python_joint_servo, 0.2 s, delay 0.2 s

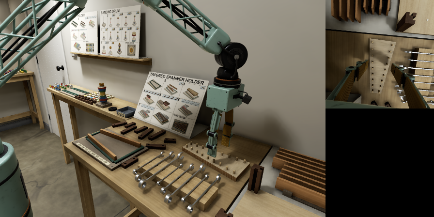R joints 45 46 80 0 54 -133, 668 -639 77, -1 1 -100, -100 4 1, 92. Torso joints 86. Base. Camera 12 -930 481, 70 62 -34, 66 -75 -1
arm.servo_j([0.789, 0.811, 1.395, 0.008, 0.949, -2.320])
arm.gripper.move(0.092)
torso.move(0.086)
base.move(0.000, 0.000, 0.000)

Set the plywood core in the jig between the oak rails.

arm.servo_j([0.787, 0.813, 1.414, 0.003, 0.915, -2.316])
